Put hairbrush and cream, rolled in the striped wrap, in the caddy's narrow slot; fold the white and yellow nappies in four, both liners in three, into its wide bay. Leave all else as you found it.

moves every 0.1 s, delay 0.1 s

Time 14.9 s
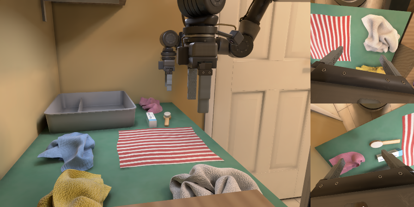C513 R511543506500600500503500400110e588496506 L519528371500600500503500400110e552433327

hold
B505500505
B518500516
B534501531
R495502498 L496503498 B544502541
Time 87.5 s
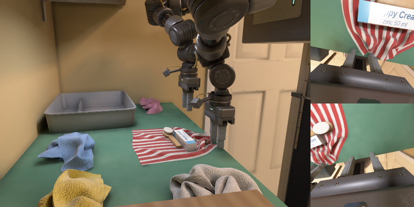C513 R528557468499600500482500598045e498458512 L545572416500600500481500598033e525475366

L501500499
hold
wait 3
L500501500
L500502500
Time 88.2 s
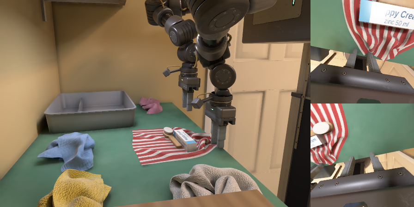C513 R528557468499600500482500598045e498458512 L545572416500600500481500598032e525475366

L500503500
hold
L500502499
L500503499
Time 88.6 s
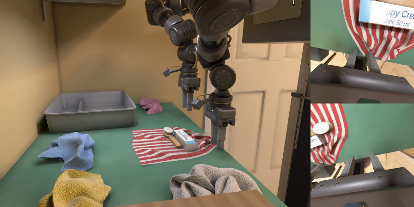C513 R528557468499600500482500598045e498458512 L545573416500600500481500598032e525476365

hold
L500502500500500500495
hold
hold
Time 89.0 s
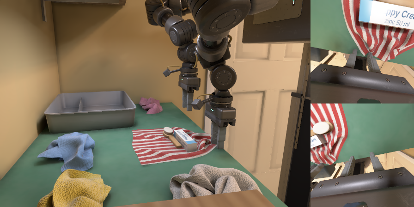C513 R528557468499600500482500598045e498458512 L545573416500600501481499598032e525476365

hold
L501502499499500500495
hold
L501502499499500499497
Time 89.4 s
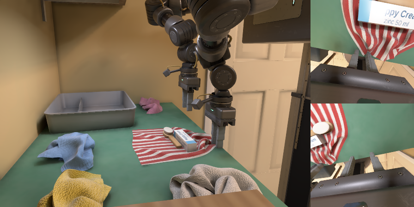C513 R528557468499600500482500598045e498458512 L545573416499600501481499598022e525476365

hold
L500502499500500499497
hold
L500502499499500500497
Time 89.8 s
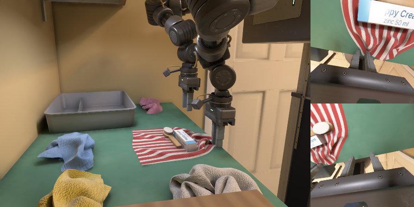C513 R528557468499600500482500598045e498458512 L545573416500600501481499598017e525476365

L501502499499500500500
L501502499499500500497
hold
hold
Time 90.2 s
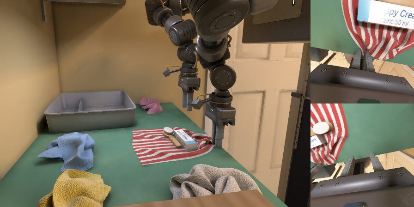C513 R528557468499600500482500598045e498458512 L545573416499600501481499598011e525476366

L500502499
L500502499500500499497
L500502499500500499497
L501502499499500500497
L501502499499500500500
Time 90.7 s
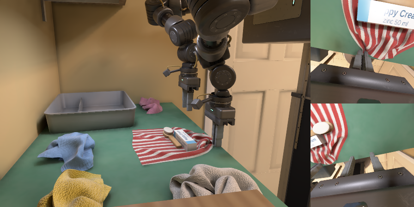C513 R528557468499600500482500598045e498458512 L545573417500600501482499598007e525476365

hold
L501503499
hold
L501502499
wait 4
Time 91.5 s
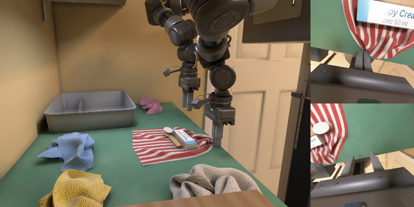C513 R528557468499600500482500598045e498458512 L545573417499600500482500598002e525476366

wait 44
L500500499
hold
hold
hold
hold
L501497498
L502495496
L503492494
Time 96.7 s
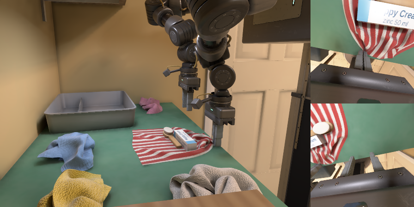C513 R528557468499600500482500598045e498458512 L545573416500600500482500598002e525476366

L504490492
L504491489
L505495487
L505498486
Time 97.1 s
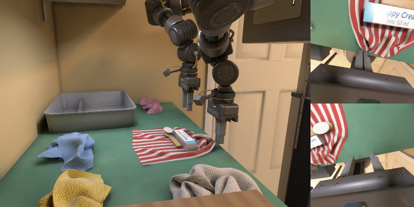C513 R528557468499600500482500598045e498458512 L547569413500600500481500598002e525473362

L505500485
L505500485
L505500485
L505500485
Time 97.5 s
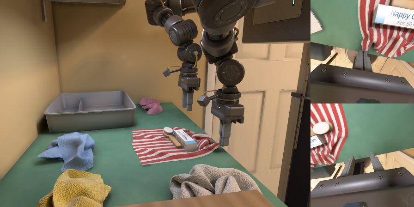C513 R528557468499600500482500598045e498458512 L548569408500600500481500598002e525473358

L505500484
L505500485
L505500485
L504500488
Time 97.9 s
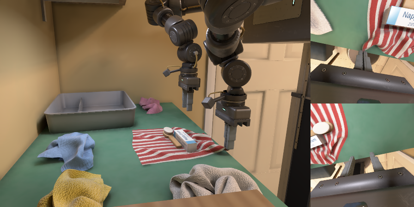C513 R528557468499600500482500598045e498458512 L550569402500600500482500598002e527473352

L503500490
L502500495
hold
hold
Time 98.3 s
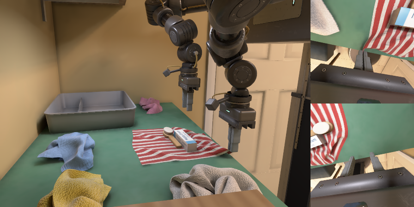C513 R528557468499600500482500598045e498458512 L552569398500600500482500598002e528473348

hold
R501501496500497500500
R503502492500493500500
R505503487500488500500
R506504483500485500497
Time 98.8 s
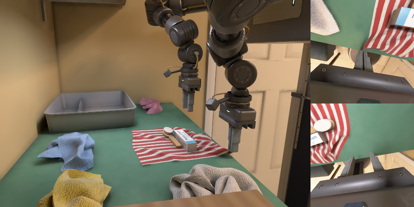C513 R529557466499600500476500597045e498458510 L552569398500600500482500598002e528473348

R506505480500482499500
R506505480500482499500
R506505481500482500500
R507505481500482500500
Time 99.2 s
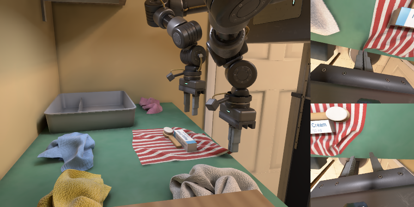C513 R531559459500600500454500589042e498460502 L552569398500600500482500598002e528473348

R507505481500482500500
R507505481500482500497
R506505481500483500500
R506505481500482500500
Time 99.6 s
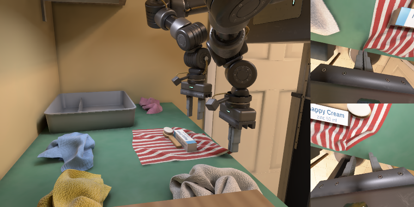C513 R533561451500600500434500575039e499463493 L552569398500600500482500598002e528473348

R506505481500482500500e503501478
R506505481500483500500
R505508484499487500500
R504513488499492500500
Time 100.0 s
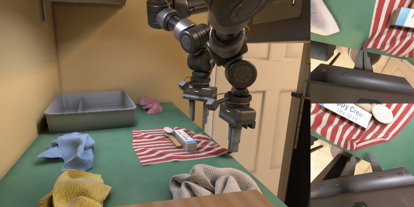C513 R536564443500600500418500557039e501464483 L552569398500600500482500598002e528473348

R502517493500496500500
R502519495
R501516496
R501512497
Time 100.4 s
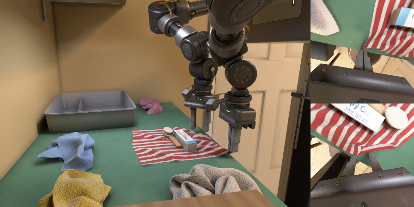C513 R537570441500600500416500554039e502469481 L552569398500600500482500598002e528473348

R500506498
R500503500
hold
hold
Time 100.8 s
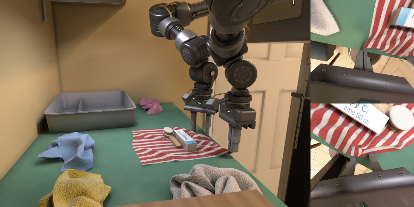C513 R537572440500600500416500554039e503471480 L552569398500600500482500598002e528473348

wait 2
R500501500
R500502500
R500502500
R500502500
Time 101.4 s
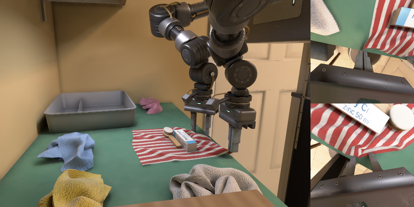C513 R537573440500600500416500554039e503472481 L552569398500600500482500598002e528473348

R500502500500500500497
hold
hold
R500502500500500500497
hold
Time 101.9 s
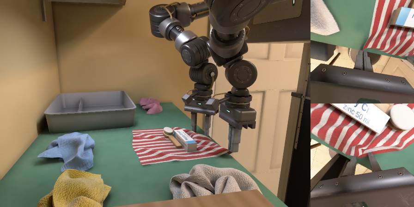C513 R537573440500600500416500554034e503472481 L552569398500600500482500598002e528473348

hold
hold
R500502500500500500495
hold
R500502501500500500497
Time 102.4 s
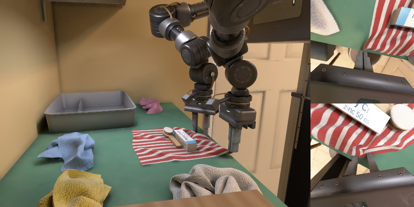C513 R537573440500600500416500554029e503472481 L552569398500600500482500598002e528473348

hold
R499502501500500500497
hold
L500500500
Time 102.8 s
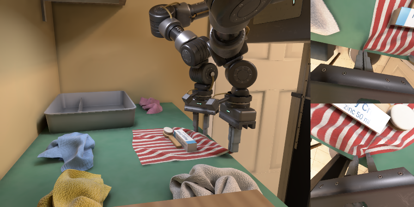C513 R537573440500600499416501554024e503472481 L552569398500600500482500598002e528473348

hold
R499502500501500500495
hold
R500502501
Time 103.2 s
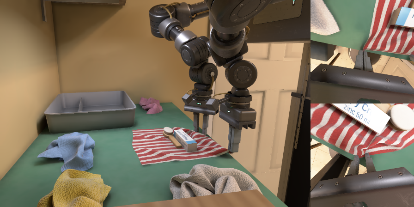C513 R537573440501600500416501554019e503472481 L552569398500600500482500598002e528473348

hold
R499502501500500500495
hold
R499502501
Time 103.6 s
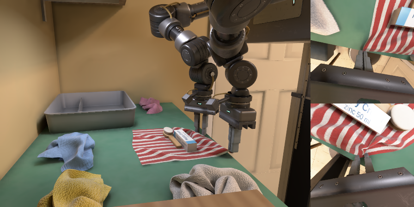C513 R537573440501600500415501553015e503472481 L552569398500600500482500598002e528473348

hold
R499502501501500501496
hold
R499502501501500500497
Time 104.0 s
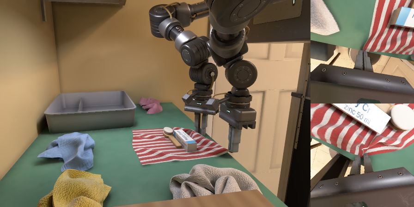C513 R537573440500600500415500553011e503472481 L552569398500600500482500598002e528473348

hold
R499502501500501500497
hold
hold
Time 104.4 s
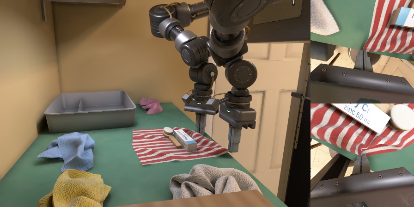C513 R537573440501600500416501554002e503472481 L552569398500600500482500598002e528473348

hold
hold
hold
hold
hold
hold
hold
hold
hold
hold
hold
hold
hold
hold
hold
hold
hold
hold
hold
R500503501
hold
R499502501
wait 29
R500500500
R500500501
hold
R500499501
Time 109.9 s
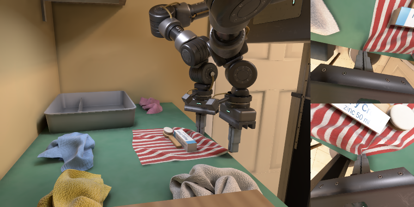C513 R537573440501600500416501554002e503472481 L552569398500600500482500598002e528473348

hold
hold
hold
R500498502
R500495504
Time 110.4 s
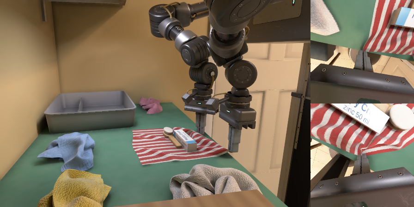C513 R537573440500600500416500554002e503472481 L552569398500600500482500598002e528473348

R500492507
R500491510
R500493513
R500496516
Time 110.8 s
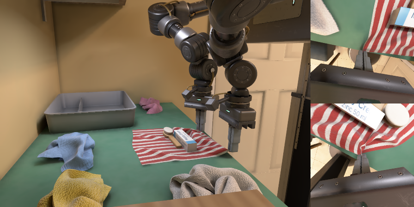C513 R537570443501600499416501554002e502470483 L552569398500600501482499598002e528473348

R499499518
R498500521
R497501523
R497501524
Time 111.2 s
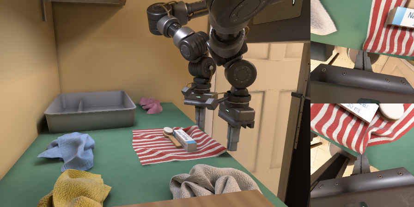C513 R537569447501600497416502554002e501469488 L551568400499600502482498598002e528474348

R497502526
R497502528
R497502530
R496502531
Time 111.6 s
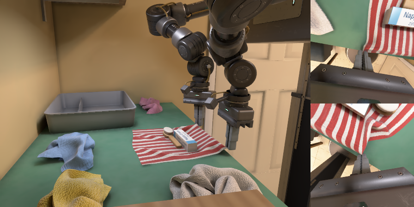C513 R537568452501600495416504554002e500469496 L551568402498600505482495598006e528474348

R496503530
R499500512
hold
hold
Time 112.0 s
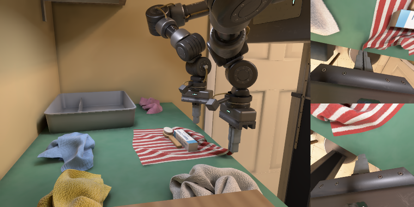C513 R536569461500600500416501554000e500469501 L552569398500600500482499598002e528473348

hold
R500500500500500500500
R500500499500501500506
R500499497500505500500
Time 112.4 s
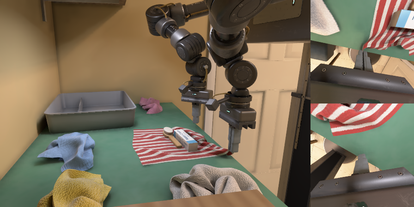C513 R536569461500600500416500554000e500469500 L552569398500600500482500598002e528473348

R501499493500509500509
R501499489500513500500
R501499486500517500507
R501499485500519500500
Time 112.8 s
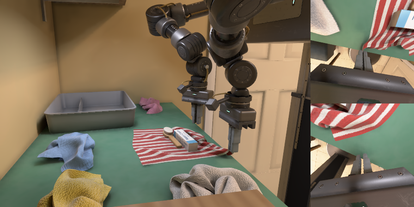C513 R536569457500600500426500567015e500470497 L552569398500600500482500598002e528473348

R501498484500519500505
R501498485500518500500
R500498485500518500506
R501499485500518500500
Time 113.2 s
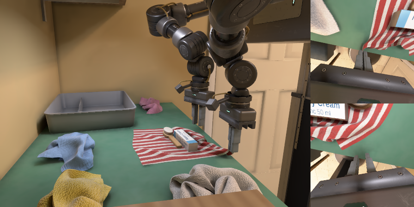C513 R537568452500600500442501582026e501470493 L552569398500600500482500598002e528473348

R501499484500519500506
R501499485500519501500
R501498485500519501506
R501498485500518500500
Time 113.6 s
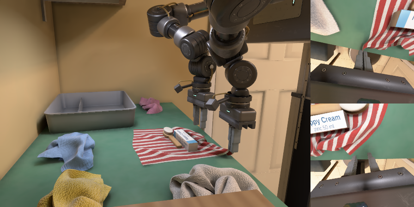C513 R537567445500600500468500595038e502471487 L552569398500600500482500598002e528473348

R501499485500517500504
R501501486500516500500e503500486
R500505487500512500500
R499509490500507500500
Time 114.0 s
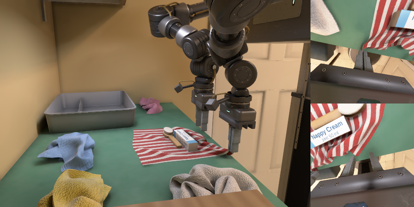C513 R537568440500600500487500599042e503472483 L552569398500600500482500598002e528473348

R499512492
R499511494
R499508496
hold
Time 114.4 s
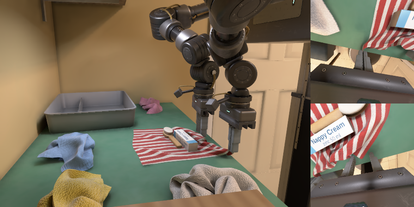C513 R537572437500600500491500600042e504474481 L552569398500600500482500598002e528473348

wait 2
R500500500
R500501500
R500503500
R500503500
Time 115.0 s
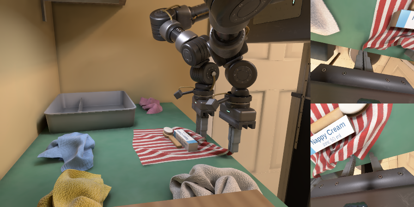C513 R537572437500600500491500600042e504475480 L552569398500600500482500598002e528473348

R500503500
R500503500
hold
hold
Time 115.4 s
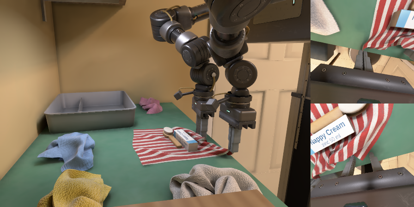C513 R537573437500600500490500600042e505476480 L552569398500600500482500598002e528473348

R500503500500500500494
hold
hold
R500502501
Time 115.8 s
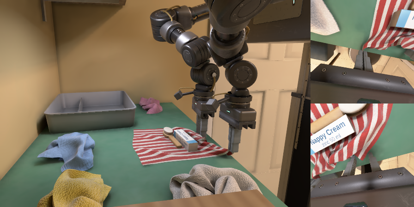C513 R537573437499600500490500600037e505476480 L552569398500600500482500598002e528473348

R500502501500500499494
hold
R500503500500500500497
hold
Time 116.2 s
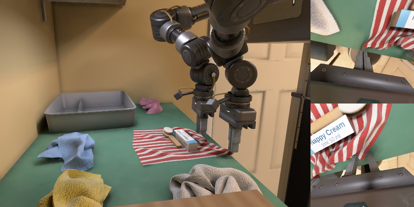C513 R537573437500600500490500600029e504476480 L552569398500600500482500598002e528473348

R500503500500500500495
R500502500
hold
R500503500
R500503500500500499494
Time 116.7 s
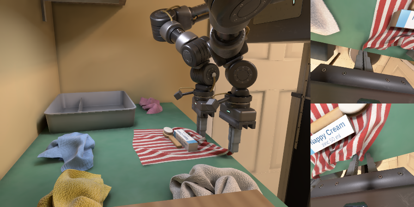C513 R537573437499600500490500600024e505476480 L552569398500600500482500598002e528473348

hold
hold
hold
R500502500500500500493
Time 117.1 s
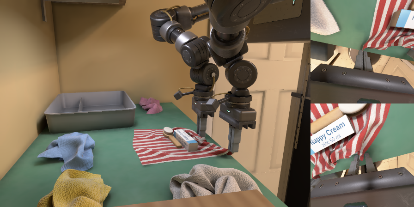C513 R537573437500600500490500600019e504476481 L552569398500600500482500598002e528473348

hold
hold
R500503501
R500503501500500500496
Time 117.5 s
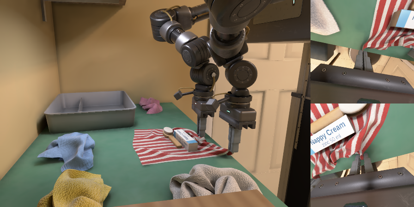C513 R537573437500600500490500600012e505476480 L552569398500600500482500598002e528473348

hold
hold
hold
R500502501501500499495
R500503501501500499495
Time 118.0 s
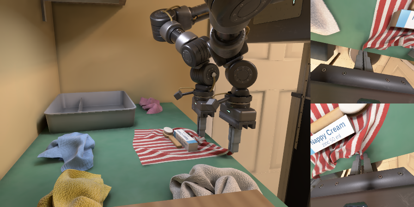C513 R537573437499600499490501600008e505476480 L552569398500600500482500598002e528473348

hold
R500503501500500500500
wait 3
R500500500
hold
R500500500
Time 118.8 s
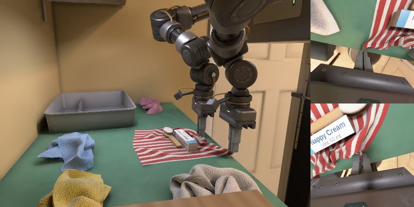C513 R537573437500600500490500600007e504476480 L552569398500600500482500598002e528473348

R500499501
hold
R500499500
hold
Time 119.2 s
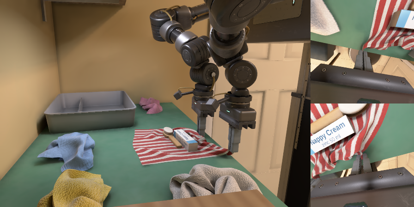C513 R537573437500600500490500600007e504476481 L552569398500600500482500598002e528473348

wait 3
R501498502500499500500
R502496503500497500500
R503493506500495500500
R503492508500494500500
